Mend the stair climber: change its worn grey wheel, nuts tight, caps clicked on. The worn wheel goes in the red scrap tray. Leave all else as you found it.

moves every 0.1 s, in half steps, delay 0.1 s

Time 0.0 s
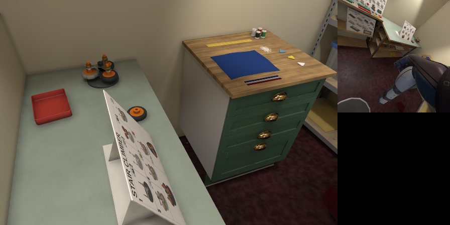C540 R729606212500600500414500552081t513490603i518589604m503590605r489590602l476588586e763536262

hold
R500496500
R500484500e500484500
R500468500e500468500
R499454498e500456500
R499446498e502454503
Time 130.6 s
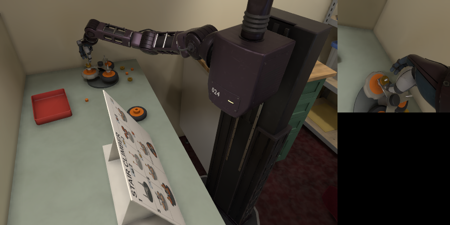C540 R398650530500600499430500572033t513517605i520562605m505562605r492534556l482532550e481613496

R501528499500532500500
R503534497500532500500
R503528497503534500500
R502518496503534500500
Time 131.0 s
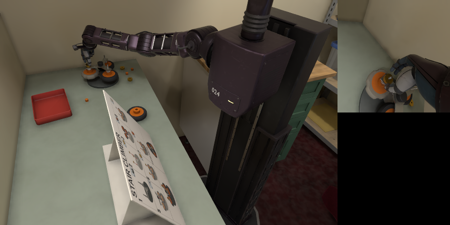C540 R399656530500600499448501585033t513517605i520562605m505562605r492534556l482532550e478614493

R502510496500534500500
R502506496500530500500t500505500i500495500m501495500
R503502497500518500500
Rt500505500i500495500m500495500
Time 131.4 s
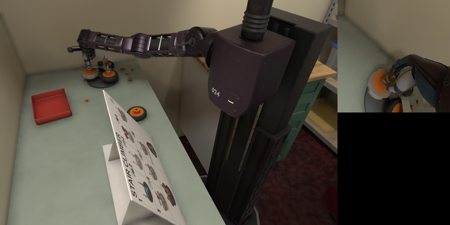C540 R398659530500600500468500595028t513519605i520559605m505560605r492534556l482532550e473614488

R504498499500502500500t500505500i500495500m500495500
R503498497500494500500t500506498i499497499m500497499r500500499
R503500497500460500500t501517495i498493498m500493497r500500498l500501498
R504500499500420500500t502526490i498488496m499489495r500500497l501500498
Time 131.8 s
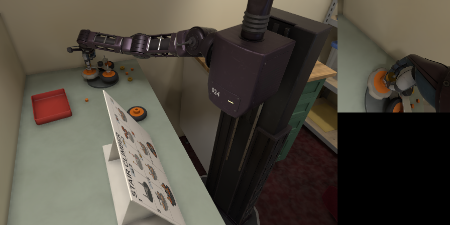C540 R398659529500600499466501594021t513523604i520556605m506556605r492534555l482532550e472613488

R506498500500396500500t503527489i498487496m499488495l501500498e555514545
R503498500500388500500t502527489i498485495m499486494r500500498l501500498
R501498501500392503500r500500498
R501496501500402503500t500525489r500500498l500500498
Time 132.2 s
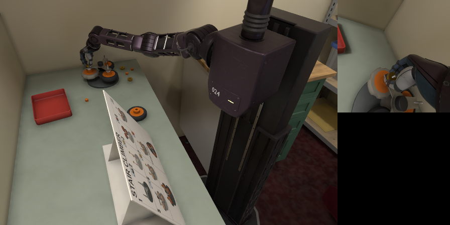C540 R398659529501600500413501549017t515525604i519555605m504555605r492534552l483533547e482616496

R503498500500416500500t499526489r500500498l500500498
R501496499501448501500
Rt498526489m501488495r500500498l500501498
hold
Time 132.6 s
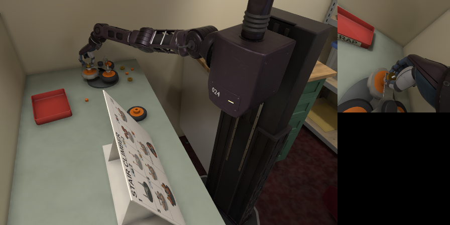C540 R398659529500600500400500504017t516524604i519554605m504554604r492534550l482533545e477609495

hold
Rt497519493i499491497m499492496
R501498499500506500500t499506498i500497499m499497499
R503498497500536500500t500499500i500501500m500501500r500500501e521536502
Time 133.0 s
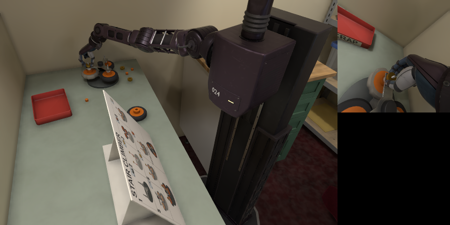C540 R398659530500600500400500504018t515524604i520554605m505555605r492534549l482534544e477609495

R503498497500568500500t500497500i500504500m500503500e526560493
R506498500500592500500t498506499i500499500m500498500r500500506l500499506
R503498497500610500500t499514497i499493499m500493498r500500504l500499505
R502498496501608501500t500521494i499488498m500489497r500501500l500500501
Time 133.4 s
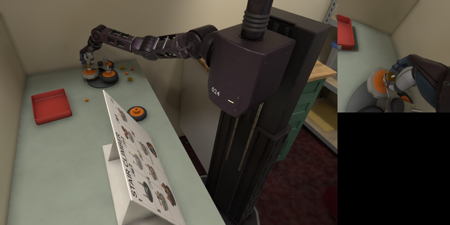C540 R399659530501600499413501549021t514523604i520557605m505556605r492533552l482533547e481618494

R499496496501570501500t502521493i498488496r500500498
R500498497500512500500t504521493i498488496r500500498
R501498499500446500500t506521493m500491496r500500498l501501498
R501498499500402500500t506520493i499490497r500500498
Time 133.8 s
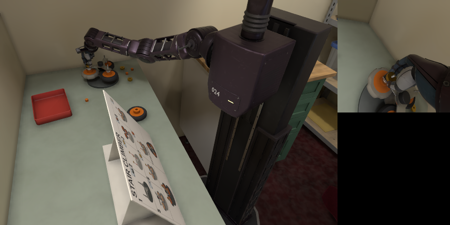C540 R399659530500600499435501576018t512524604i520556605m505554605r492534551l482533546e478619490

R501498499500396500500t505515496i499492498m500494498r500500498l500501498
R500498497500410500500t503517494i499490497r500501498l500500498
R500498494501422501500t501514496i499492498m499495498l500500499
R500498494500450503500t500505499i500497499m500498499r500500501l500500501
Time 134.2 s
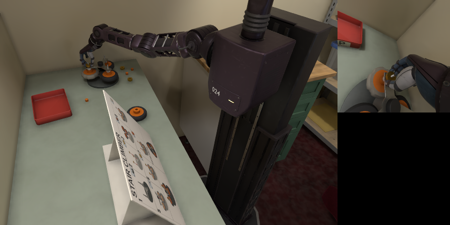C540 R399659530501600500402501519018t515524604i520556605m505554605r492535548l482534544e480615494

R500498494500486500500t500499500i500501500m500501500
R502498493500532500500t500497500i500503500m501504500
R503498494501566499500t500497500i500505500m501505500e534552504
R506500495500588500500i500503500
